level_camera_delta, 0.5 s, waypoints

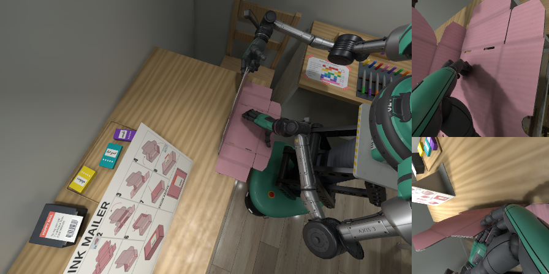R 197 593 533, -1 -16 -99, -53 84 -12, 66, tips 15 -12 123, 15 95 126, 6 43 75, -10 40 66, -22 39 60. L 244 770 341, -24 96 -13, 45 -1 -89, 96, tips 15 36 106, 21 -130 107, 4 -131 108, -13 -131 105, -31 -124 85. Base. Camera 1570, 2 93 37, 100 -2 0

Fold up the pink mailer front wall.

R448576530507522501502t500500500i500507499m500500501r500500501l500499500 L501512497492500497500t501500500i508512508m500500500r500501501l500499499 B500500500
